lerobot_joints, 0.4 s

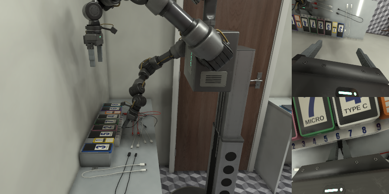R joints 59 25 -106 94 -38 -54 -45, 517 -144 841, 50 3 -86, 7 -100 0, 15. L joints 133 12 -126 80 -74 45 151, 572 183 1339, 0 0 -100, 0 100 0, 110. Torso joints 896. Base. Camera 299 1087 1502, 5 -94 -34, -100 -6 0
{"right_j1.pos": 59.1, "right_j2.pos": 24.9, "right_j3.pos": -105.5, "right_j4.pos": 94.1, "right_j5.pos": -38.3, "right_j6.pos": -54.5, "right_j7.pos": -45.0, "right_grip.pos": 13, "left_j1.pos": 133.2, "left_j2.pos": 12.5, "left_j3.pos": -126.0, "left_j4.pos": 80.4, "left_j5.pos": -74.1, "left_j6.pos": 45.4, "left_j7.pos": 150.6, "left_grip.pos": 100, "t1.pos": 896.4, "forward.pos": 0.0, "left.pos": 0.0, "turn_left.pos": 0.0}

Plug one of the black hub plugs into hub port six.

{"right_j1.pos": 59.0, "right_j2.pos": 25.0, "right_j3.pos": -105.4, "right_j4.pos": 94.3, "right_j5.pos": -38.6, "right_j6.pos": -54.6, "right_j7.pos": -44.7, "right_grip.pos": 0, "left_j1.pos": 133.3, "left_j2.pos": 12.5, "left_j3.pos": -125.9, "left_j4.pos": 80.6, "left_j5.pos": -74.1, "left_j6.pos": 45.3, "left_j7.pos": 150.7, "left_grip.pos": 100, "t1.pos": 896.4, "forward.pos": 0.1, "left.pos": 0.0, "turn_left.pos": 0.0}
